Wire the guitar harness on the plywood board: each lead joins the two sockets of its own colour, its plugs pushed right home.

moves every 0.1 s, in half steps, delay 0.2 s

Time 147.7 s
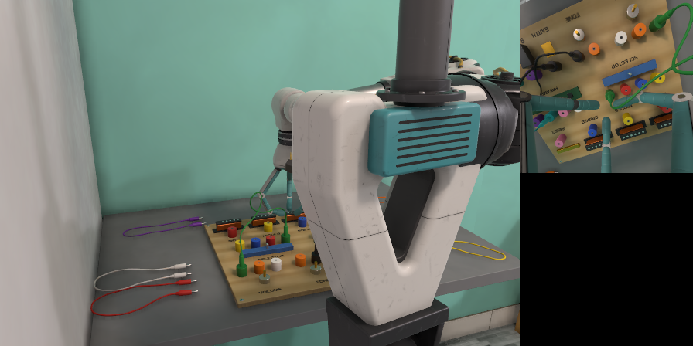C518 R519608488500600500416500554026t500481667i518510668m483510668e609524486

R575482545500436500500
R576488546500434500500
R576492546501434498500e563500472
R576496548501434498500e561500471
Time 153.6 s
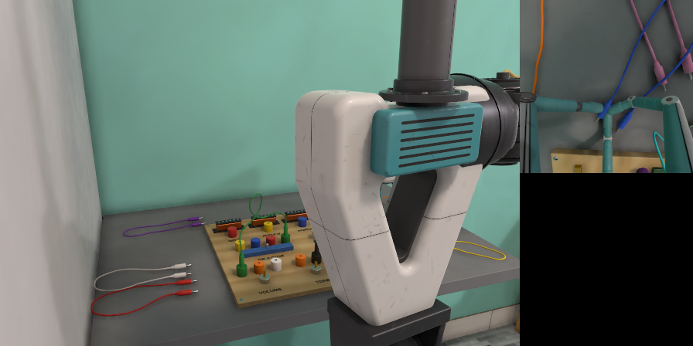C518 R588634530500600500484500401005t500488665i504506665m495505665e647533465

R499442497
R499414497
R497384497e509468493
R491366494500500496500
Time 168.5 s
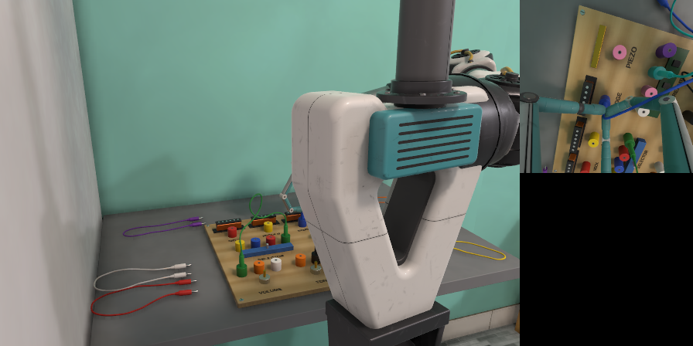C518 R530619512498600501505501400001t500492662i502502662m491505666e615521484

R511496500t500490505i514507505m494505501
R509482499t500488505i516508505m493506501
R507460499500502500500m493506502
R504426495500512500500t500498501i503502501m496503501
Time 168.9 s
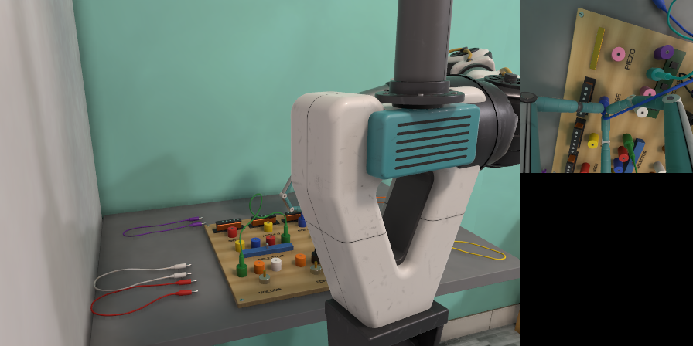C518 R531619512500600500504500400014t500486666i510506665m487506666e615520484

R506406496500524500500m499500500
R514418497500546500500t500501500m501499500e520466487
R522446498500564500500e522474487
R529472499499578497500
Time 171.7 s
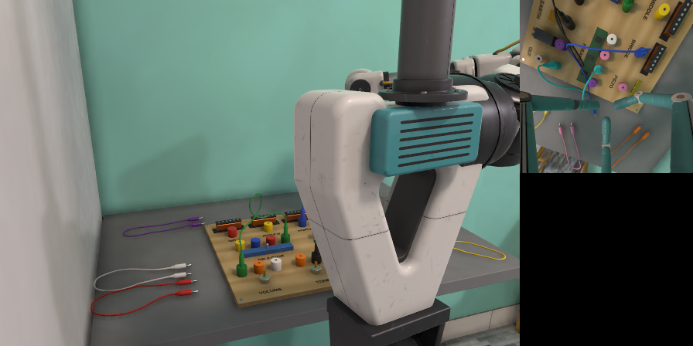C518 R564602514499600500484500599025t500481668i516510667m483510668e642515468

R528502500500584500500e519502484
R529502499500584500500
R531504497500584500500
R530504499500584500500
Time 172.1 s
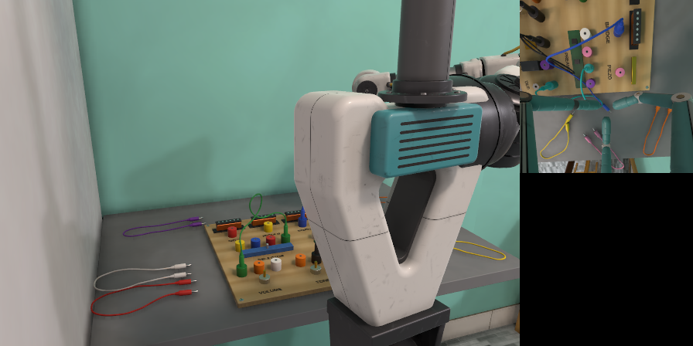C518 R568603515500600500527500596025t500481668i516510667m483510668e645516466

R530504499500586500500
R530506499500586500500
R530508499501586498500
R530510499501584498500e515506484
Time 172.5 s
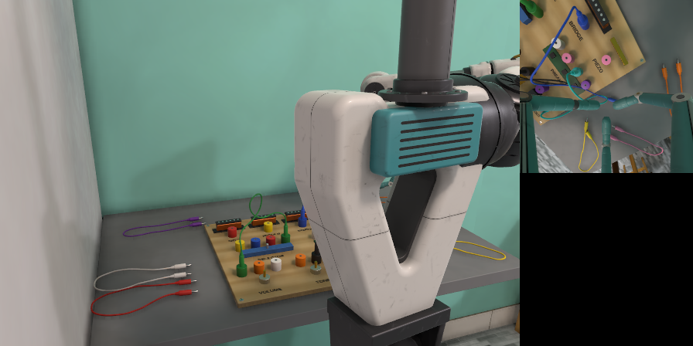C518 R574604515499600500570501571025t500481668i516510667m483510668e649518463

R528512500500584500500
R529518499500584500500
R529530499500580500500
R524552499500566500500
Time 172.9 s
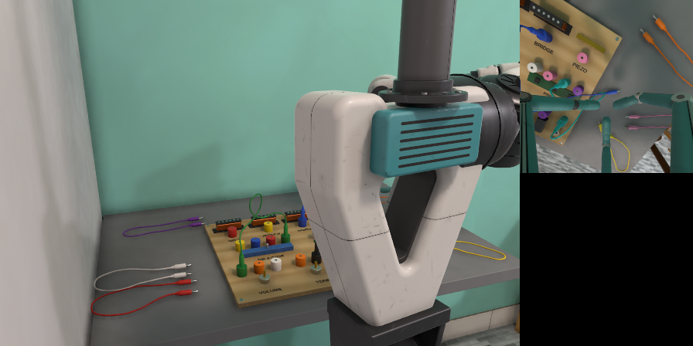C518 R580606515499600500597501523025t500481668i516510667m483510668e652519460

R516568498500548500500
R510566497500528500500
R503552497
R499530497
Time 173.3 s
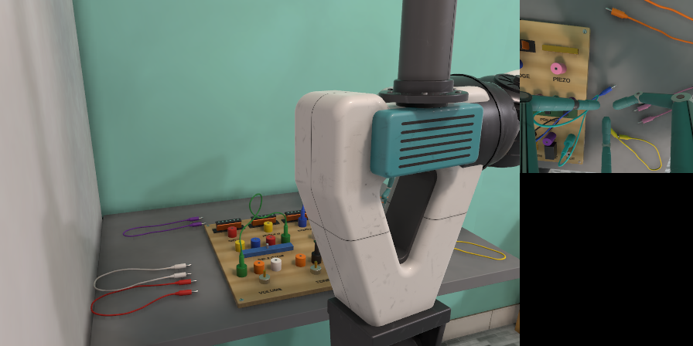C518 R584615515499600499599501486025t500481668i516510667m483510668e654522459

hold
hold
hold
hold
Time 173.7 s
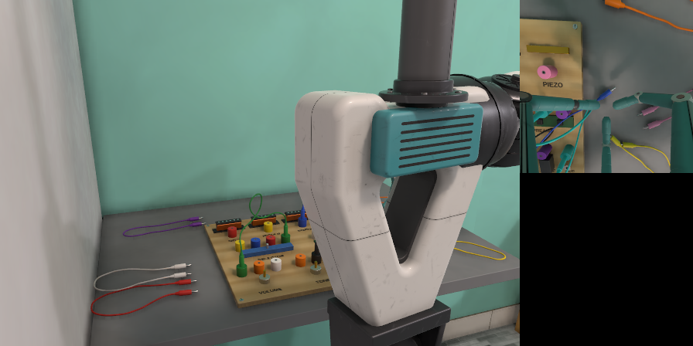C518 R584621515499600500599501483025t500481668i516510667m483510668e653524459

R499496497501492498500
R498494499501478498500
R498490499503456499500e503494499
R499488502504436501500e504494495
R499486502504422501500
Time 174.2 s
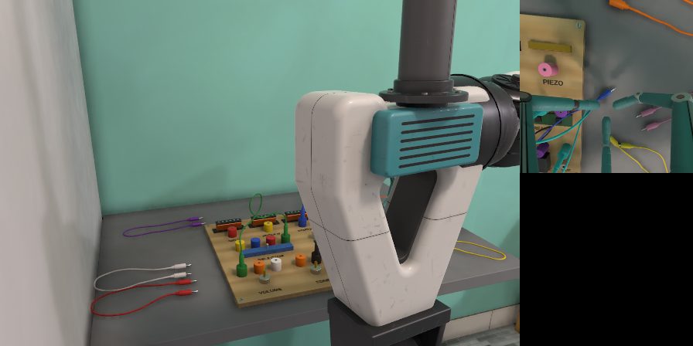C518 R584621516500600500600500490025t500481668i516510667m483510668e653524460

R499486504504416501500
R499486504506414502500
R499486504506414502500
R499486502506414502500
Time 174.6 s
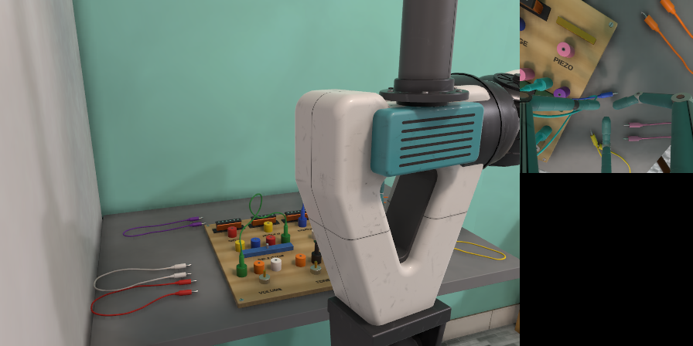C518 R584619517499600502594501534025t500481668i516510667m483510668e653523459

R499486504503414503500
R499486504503416503500e506498496
R499488504503416503500e504494500
R499486502503414503500
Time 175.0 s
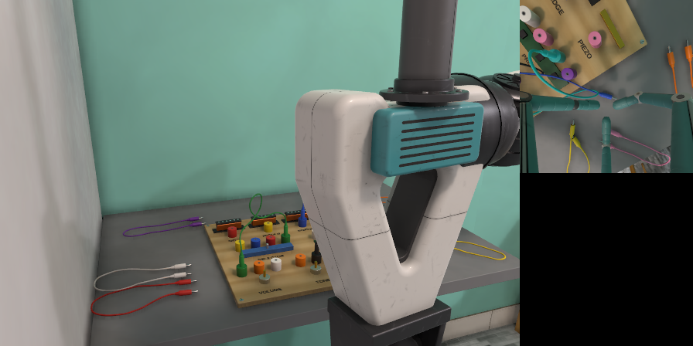C518 R583617518496600503566501575025t500481668i516510667m483510668e655524457

R497486503502414505500
R499488504500414504500
R499488504500414504500
R499488504500414504500
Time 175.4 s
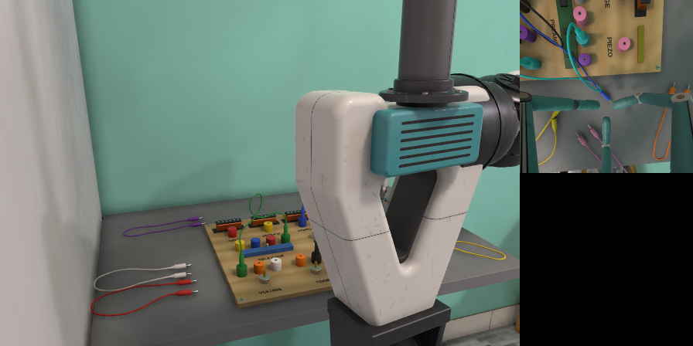C518 R583615518493600502528500596025t500481668i516510667m483510668e655523457

R497488503500414504500
R497490501499414504500e488492514
R497492501499414504500e482490519
R499494504499414504500e480490518
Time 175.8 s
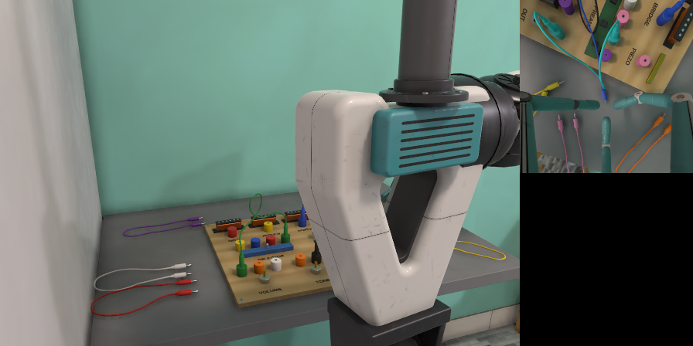C518 R583614519490599498478500598025t500481668i516510667m483510668e655523458

R499502504499416504500
R499516504499426504500
R498530499497438501500
R498538499497460501500
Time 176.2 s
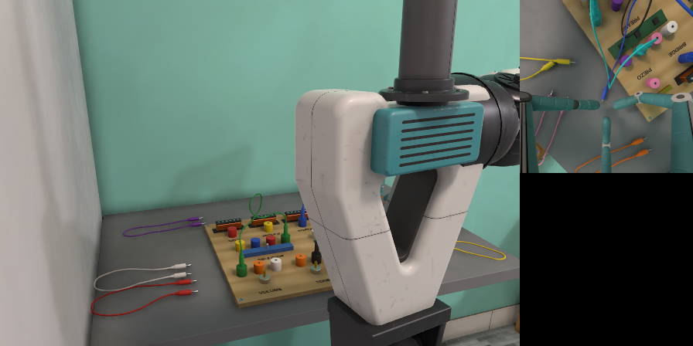C518 R583614520490599491430500571025t500481668i516510667m483510668e652521460

R499536497
R499524497
hold
hold
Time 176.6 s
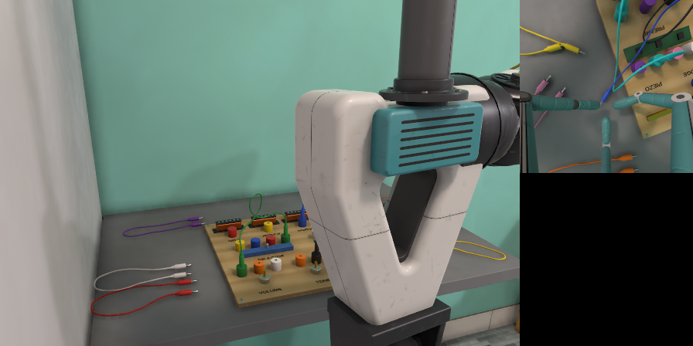C518 R583619520492599487416500554025t500481668i516510667m483510668e649522464

R499498497
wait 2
R499496497502490501500
R500494496503478499500e496492505
R500492496503454499500
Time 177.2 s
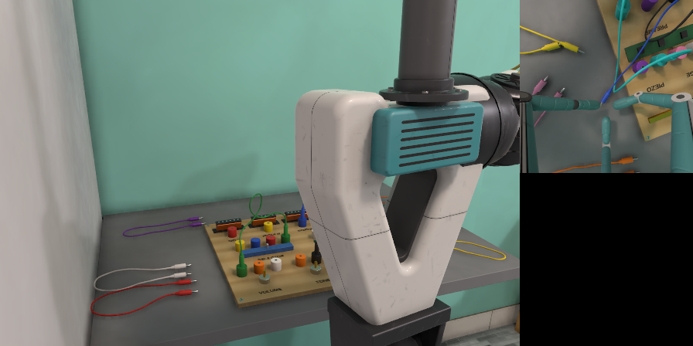C518 R583621520492599487415500553025t500481668i516510667m483510668e648523464

R499488493503434499500
R497488492503420499500
R497486492504414500500
R499486493504412500500
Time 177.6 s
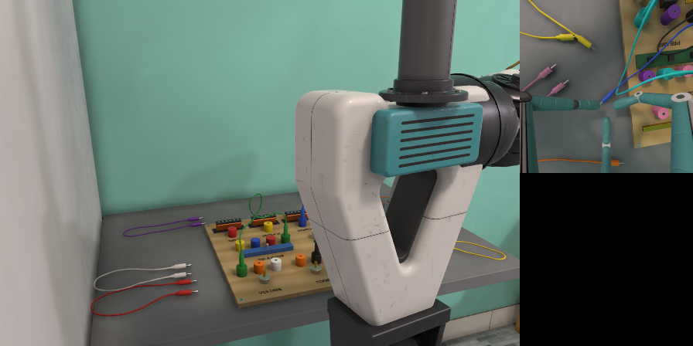C518 R583620519496599487404500528025t500481668i516510667m483510668e647521465

R499486491504412500500e499496502
R499488491504414501500e500494500
R499488493504414501500e500494500
R499486493504414501500e504498495
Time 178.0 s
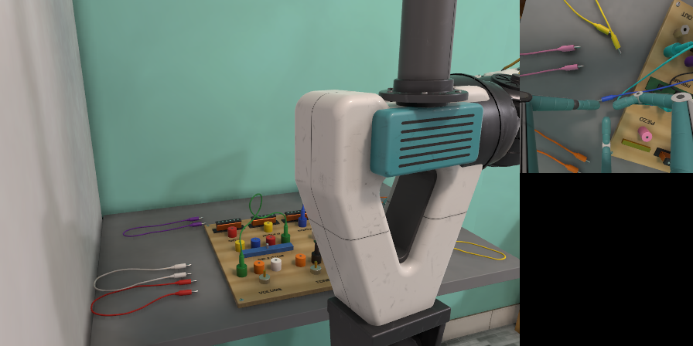C518 R583618519501599489401500484025t500481668i516510667m483510668e647521465

R499486493504412501500e509500495
R497486492503412503500e510502491
R499488493503412503500e511504489
R499488493503412503500e513504488
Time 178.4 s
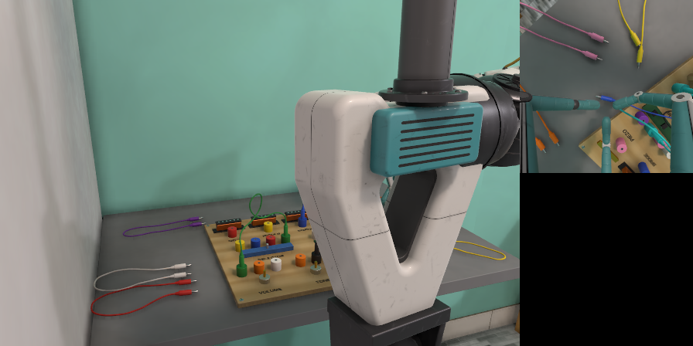C518 R583616518505600494426500433025t500481668i516510667m483510668e647520465

R499488493503412503500e515504489
R497488492502412505500e515504489
R497488492500414504500e513504488
R499488493500414504500e514504486
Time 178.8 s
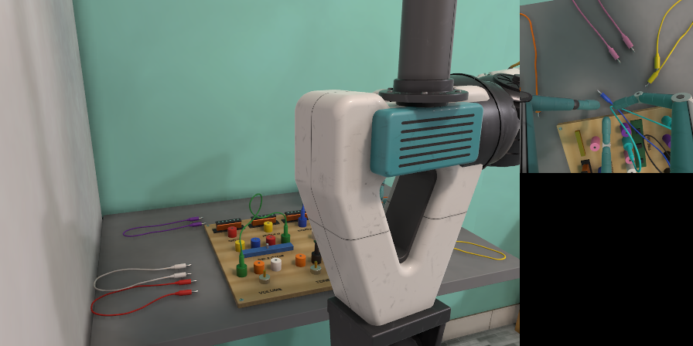C518 R583615518505600498469500405025t500481668i516510667m483510668e649521463

R499490493500412504500e514504486
R499492493500412504500e512504487
R499492491499412504500e511504489
R497496490499412504500e507506492
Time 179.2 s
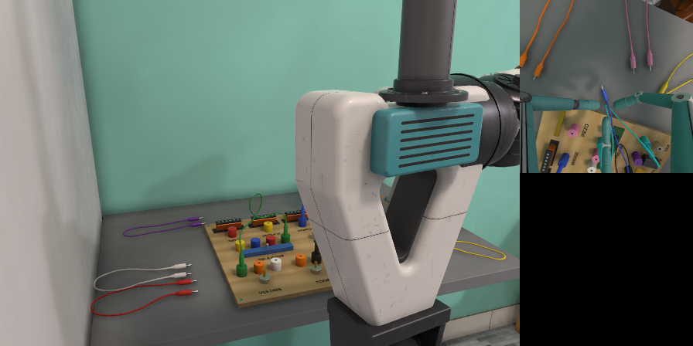C518 R583613517503600500520500402025t500481668i516510667m483510668e651521461

R497500492499414504500e507506494
R497514492499422504500
R499528493497436501500
R500538496497458501500
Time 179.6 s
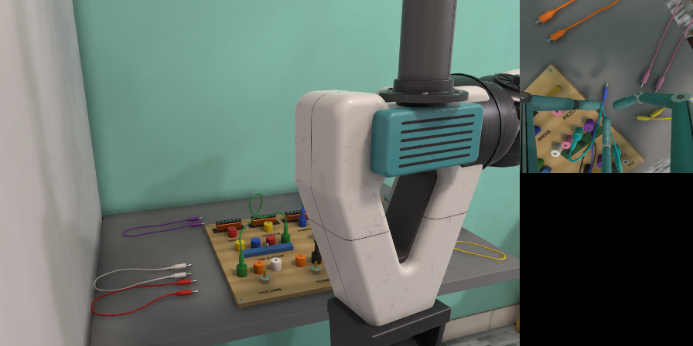C518 R582613516500600501565500424025t500481668i516510667m483510668e653522460

R499536497
R499526497
hold
R499502497502500501500
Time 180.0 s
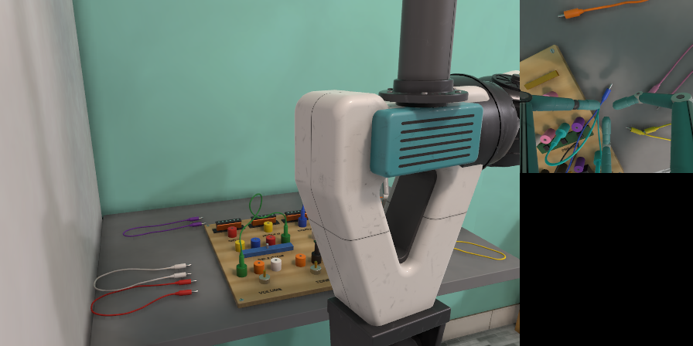C518 R582620516500600499581500441025t500481668i516510667m483510668e652523460

hold
hold
hold
R499496497501510498500
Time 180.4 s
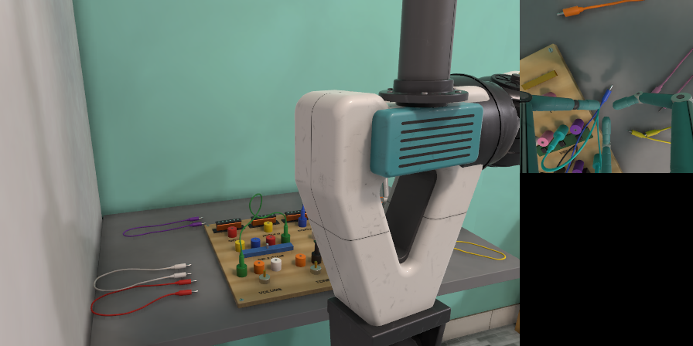C518 R582621516499600500581500442025t500481668i516510667m483510668e652524460

R499494497501522498500
R500490500501546498500
R499488502503566499500e499494502
R501488503503580497500
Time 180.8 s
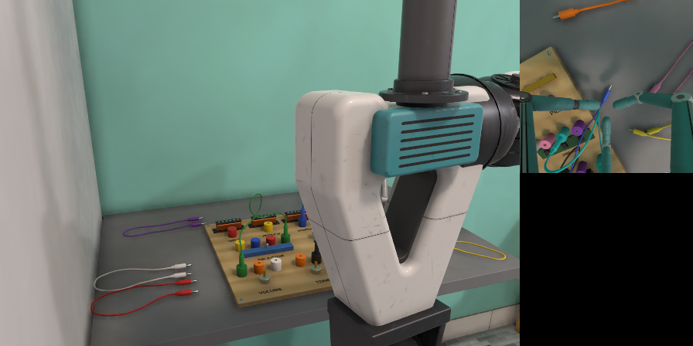C518 R582621516500600500578500438025t500481668i516510667m483510668e652524460

R499488502501586496500
R499486502501588496500
R499486502501588496500
R501486503500588494500e492492510
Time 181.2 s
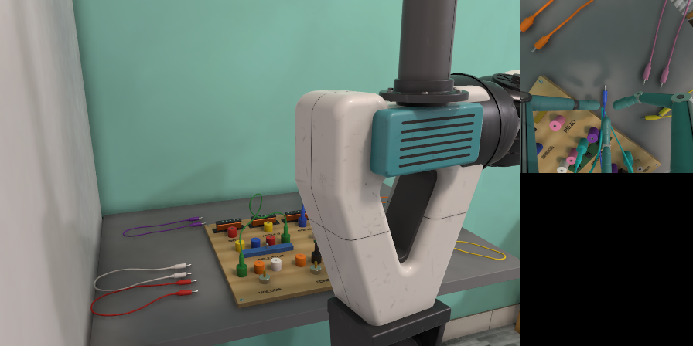C518 R583619517502600500540500409025t500481668i516510667m483510668e652523461

R501488503500588496500e489490511
R500488504500588496500
R499488502500588496500
R500486500498588495500
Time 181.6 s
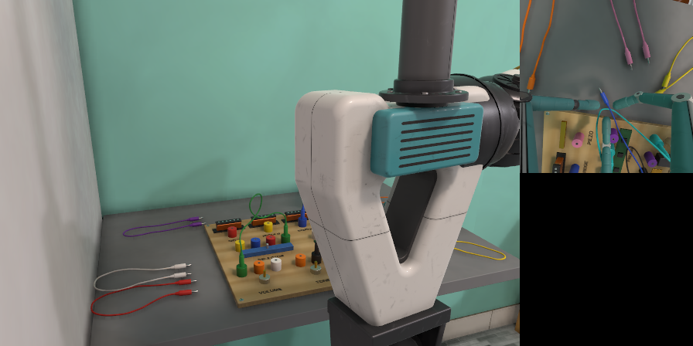C518 R583617517504600499490499401025t500481668i516510667m483510668e650522462

R499488502498588495500
R500488504498588495500
R501488503497588497500e495496507
R501488503497588497500e496494505
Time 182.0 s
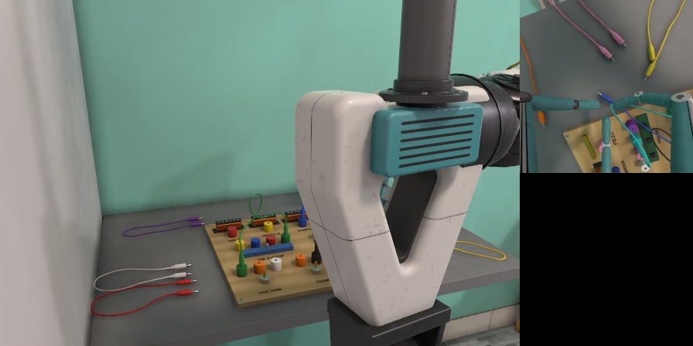C518 R583615518505600495442499419025t500481668i516510667m483510668e648521464

R499488502496586499500e496494505
R499490502496586499500e496498500
R499490502496588499500e500498500
R499490502496588499500e501498498
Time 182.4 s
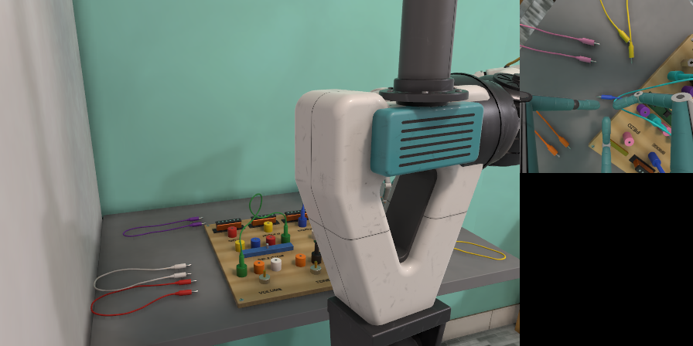C518 R583614518504600491412499452025t500481668i516510667m483510668e647520465

R501492503496588499500
R501496503496588499500
R502502501496586500500
R500516500497578501500
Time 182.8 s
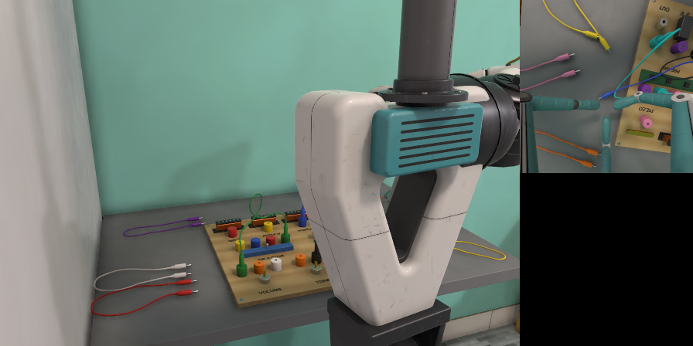C518 R583613519499599488400499501025t500481668i516510667m483510668e648520464

R500530500497564501500
R498538499497542501500
R499538497e496508505
R499524497e496502505
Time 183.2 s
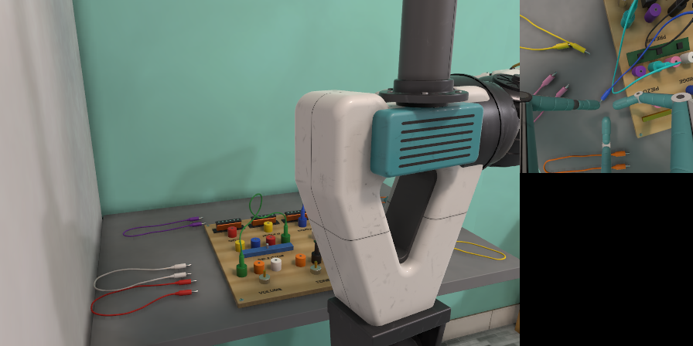C518 R583615520493599488411500546025t500481668i516510667m483510668e649521463

R499512497
hold
hold
R499496497
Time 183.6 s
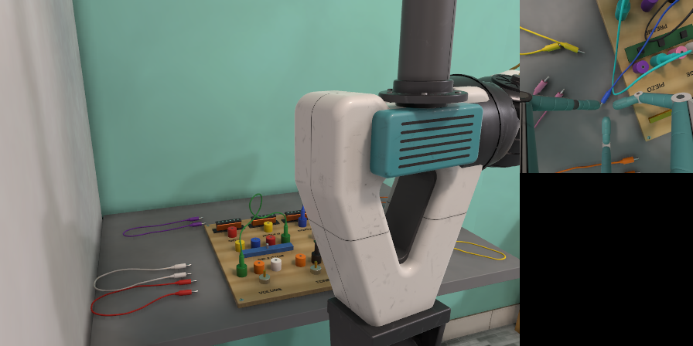C518 R583621520492599487416500554025t500481668i516510667m483510668e649522464

hold
R499496497503496499500
R499496497503486499500
R498492495503468499500
R499490493503444499500
R499488493503426499500
R499486493504416500500e490494509
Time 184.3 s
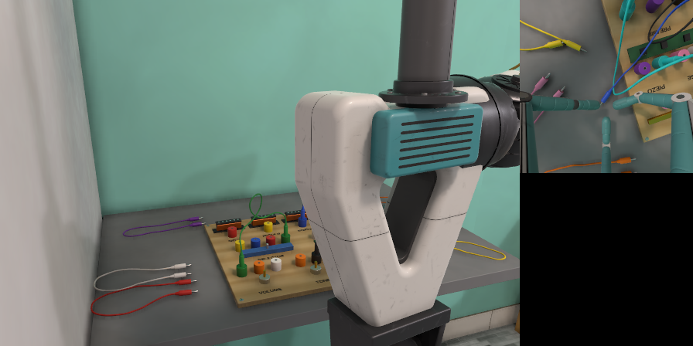C518 R583621520493599488412500548025t500481668i516510667m483510668e648522464

R497486492504412500500e493492506
R497486490504412500500e494494504
R499488493504412500500e497498503
R499488493504412501500e500498500
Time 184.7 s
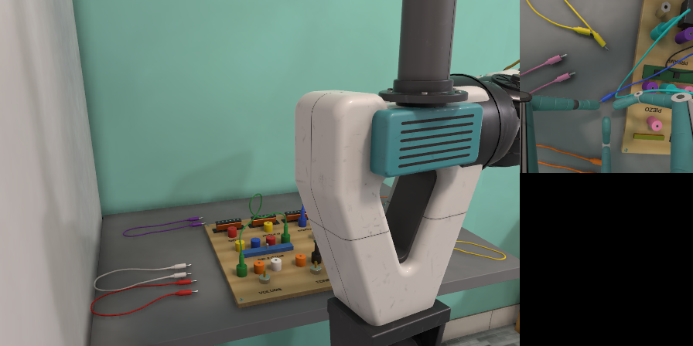C518 R583619519499599488400499504025t500481668i516510667m483510668e647521465

R499488493504412501500
R499486493504414501500
R499486491503414503500
R499488493503412503500
